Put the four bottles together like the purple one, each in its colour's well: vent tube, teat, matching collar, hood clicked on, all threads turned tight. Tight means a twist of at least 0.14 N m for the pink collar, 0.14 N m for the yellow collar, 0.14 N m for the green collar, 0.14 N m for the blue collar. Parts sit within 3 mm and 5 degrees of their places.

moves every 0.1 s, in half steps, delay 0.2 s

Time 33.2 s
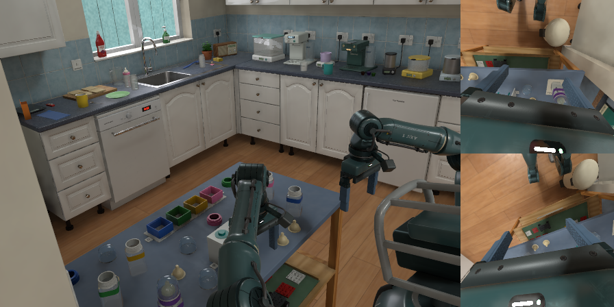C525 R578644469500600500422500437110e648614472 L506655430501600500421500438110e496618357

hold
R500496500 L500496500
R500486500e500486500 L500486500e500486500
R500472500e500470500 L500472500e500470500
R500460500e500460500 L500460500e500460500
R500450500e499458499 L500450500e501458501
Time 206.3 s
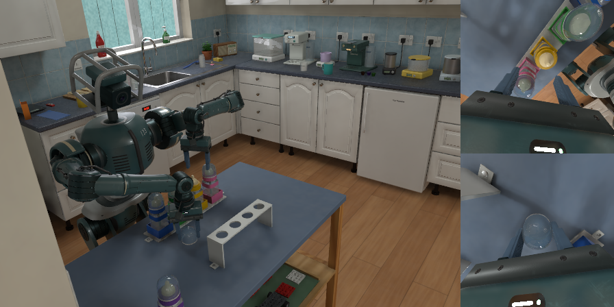C525 R454702523501600500402501479053e391628488 L461672587498600500402498517070e496626654

R536444570500464500500 L556492537501462499500
R528450576500464500500 L556492537500464497500
R521452581500464500500 L556492537499464499500
R514454583500464500500 L556490537500464500500
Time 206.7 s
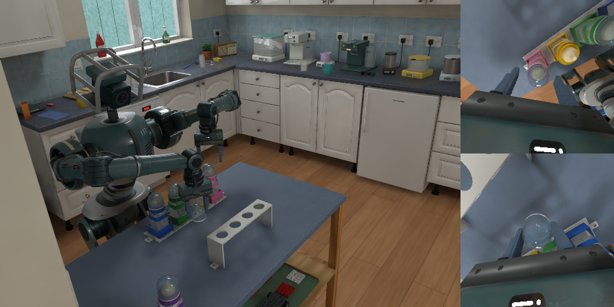C525 R462690538501600500412501453053e400622497 L474670596499600500401499489070e493630667

R507454585500464500500 L554490538501464499500
R499454585500464500500 L554492535501464499500
R492454584500464500500 L554492535501464499500
R482456583500464500500 L554492535501464499500
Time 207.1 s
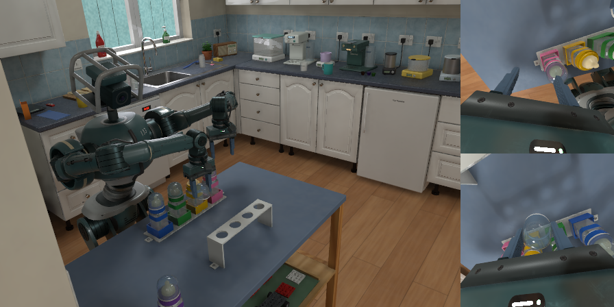C525 R463679556501600499428500430053e407618508 L486668604499600500408499462070e489634676

R473458581500464500500 L551492533500464500500
R467466572500464500500 L545496530500464500500
R463476561501466501500 L538502526500464497500
R468492544501468501500 L529506518501466499500
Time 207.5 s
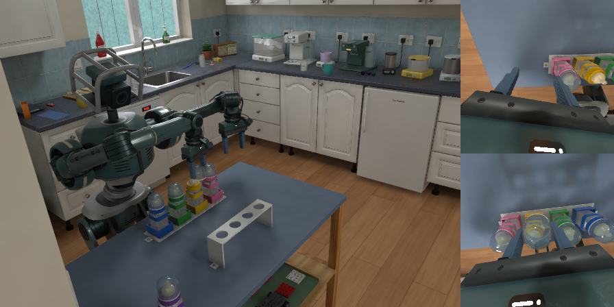C525 R459671572501600499448500415053e410614515 L496666611499600500420499440070e487636680

R475506528500472500500 L520510513501470499500
R488514513500484500500 L512512508501482499500
R496514504 L503510503
R500508500
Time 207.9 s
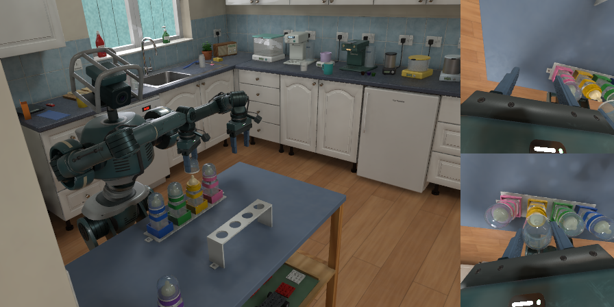C525 R453670581501600499468500405053e412613519 L502668615500600500437500422070e485638683

hold
L500500500
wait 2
R500516500
R499530501
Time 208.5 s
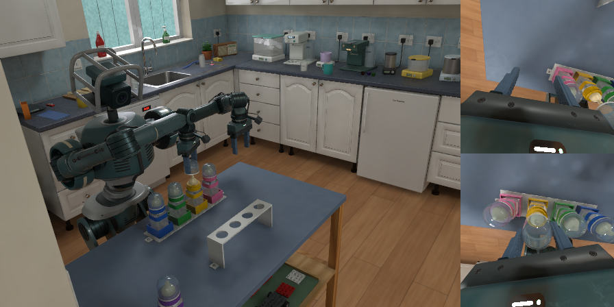C525 R453671581501600500468500405053e412614519 L502669615500600500437500422070e485638683

R499536501
R500534503
R500532500
R500528500
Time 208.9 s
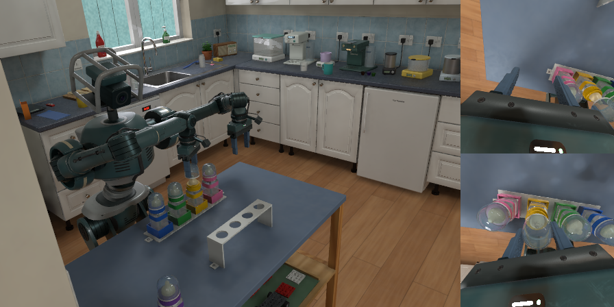C525 R453676581501600500468500405053e413616519 L502669615500600500437500422070e485638683

R500522500
R500516500
R500508500500500500504
R500502500500500500510
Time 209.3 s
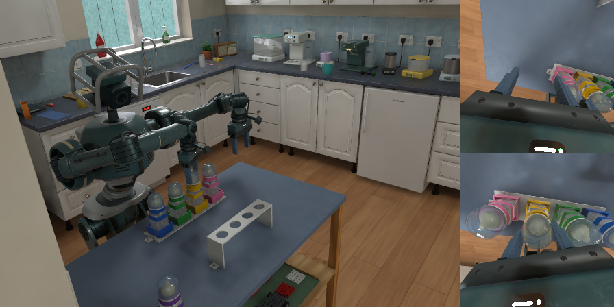C525 R453683581501600500468500405056e414619518 L502669615500600500437500422070e485638683

hold
R500500500500506500500
R500500500500534500500
R500502500500562500500
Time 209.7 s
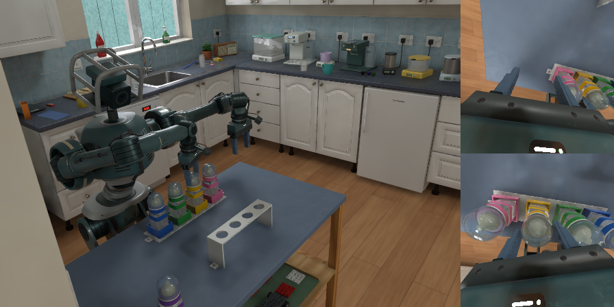C525 R453684581501600500468500405066e414619519 L502669615500600500437500422070e485638683

R500502500500576500491
R500502500500576500500
R500502500500562500500
R500504500500546500500
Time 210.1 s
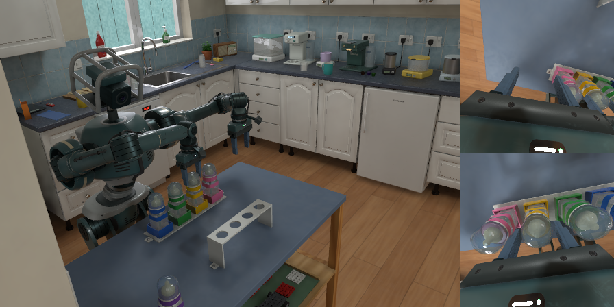C525 R453684581501600500434500425061e413617519 L502669615500600500437500422070e485638683

R500504500500540500500
R499506499500542500500
R499506499500554500500
R500508500500566500490
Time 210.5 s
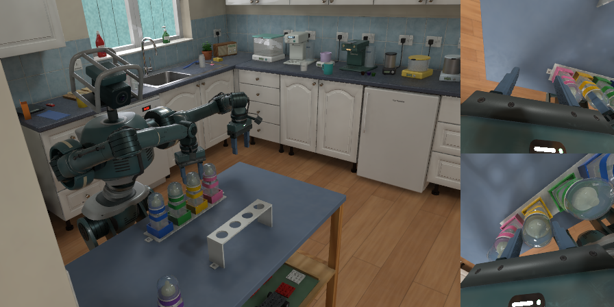C525 R453684581501600500408501460058e412613521 L502669615500600500437500422070e485638683

R500506500499550501500
R499506499499524501500
R500506497500508500500
hold
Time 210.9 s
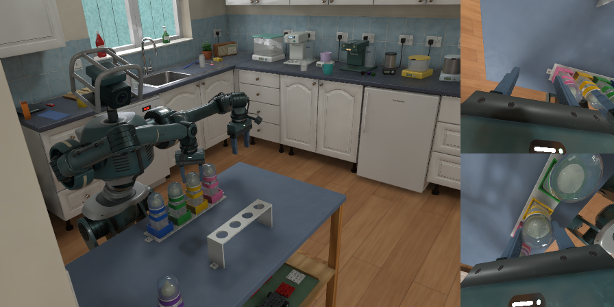C525 R453684581501600499400501496057e412611522 L502669615500600500437500422070e485638683

hold
R500510500
R500516497
R500522497
R500528497
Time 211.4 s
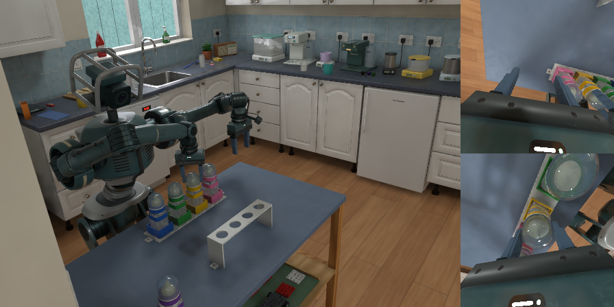C525 R453685581501600499400501500057e412611522 L502669615500600500437500422070e485638683

R500530497
R500532497
hold
R500530497
R500518497
R500506497
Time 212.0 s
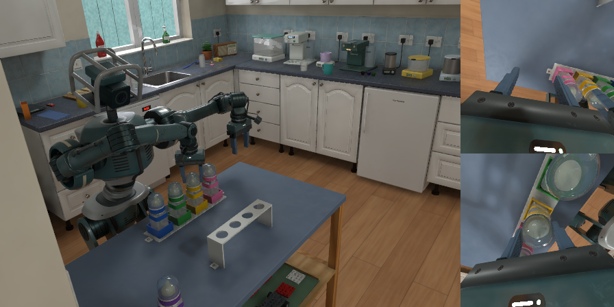C525 R453685581501600500400501501057e412611522 L502669615500600500437500422070e485638683

R500492497
R499480499
R499478499500500500500
R500488500
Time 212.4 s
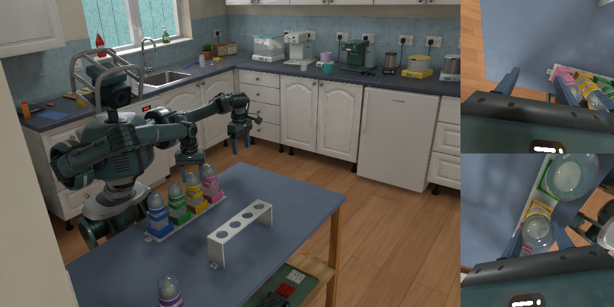C525 R453683581501600499400501500057e411610522 L502669615500600500437500422070e485639683

hold
R500498500
hold
hold
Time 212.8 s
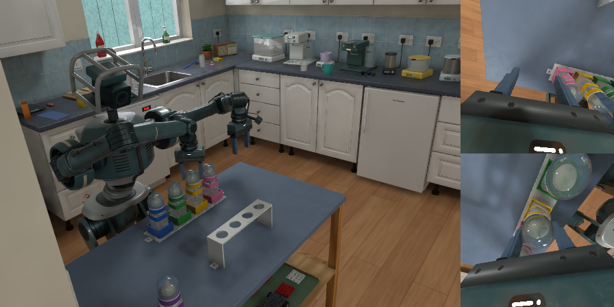C525 R453681581500600500400500500057e411609522 L502669615500600500437500422070e485638683

R500518500
R499532499500500500515
R499524499
R500508500
hold
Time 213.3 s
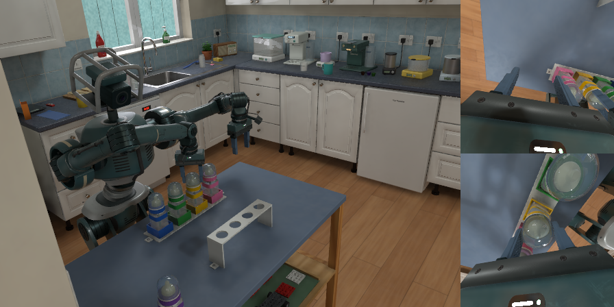C525 R453685581501600500400501500057e411611522 L502669615500600500437500422070e485638683

hold
hold
hold
hold
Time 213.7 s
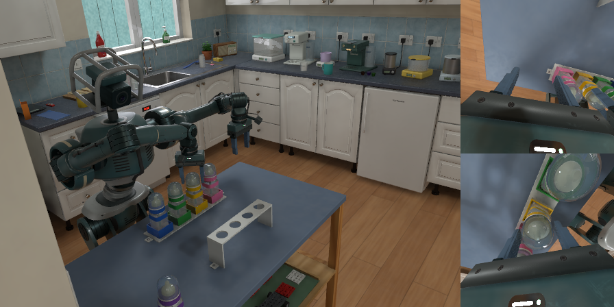C525 R453686581500600500400500500072e412611522 L502669615500600500437500422070e485639683

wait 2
R500496500
R500486500
R500472500
R500456500
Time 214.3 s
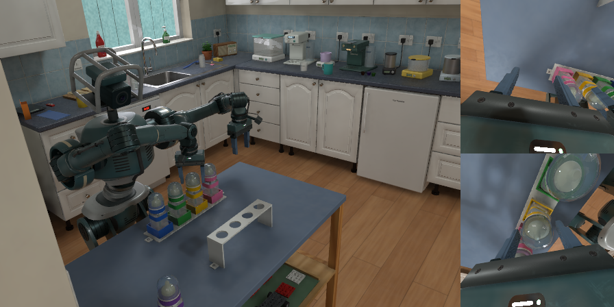C525 R452685581500600500400500500072e412611522 L502669615500600500437500422070e485638683

R500444497
R491448486
R480462471
R465476447
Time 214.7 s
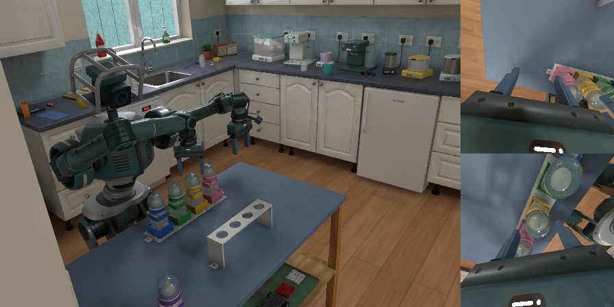C525 R452674580501600499400501500072e408606521 L502669615500600500437500422070e485638683

R452486425
R445492412
R444494409
R444496409
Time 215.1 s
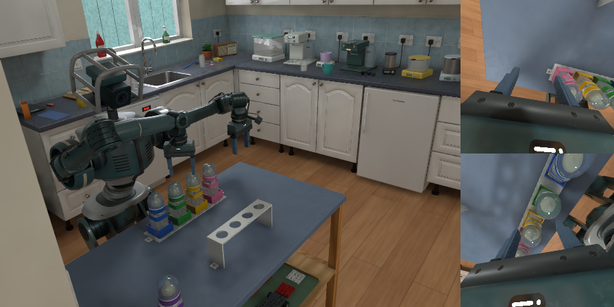C525 R442670565501600500400501500072e397603507 L502669615500600500437500422070e485638683

R443496411
R442494410
R442494410
R443494411
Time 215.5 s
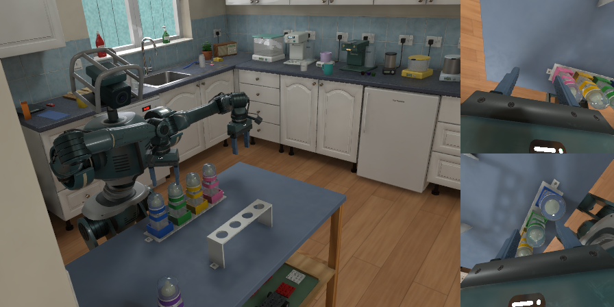C525 R429669545501600500400501500072e378605491 L502669615500600500437500422070e485638683

R443494411
R443494411
R443494411
R444494409
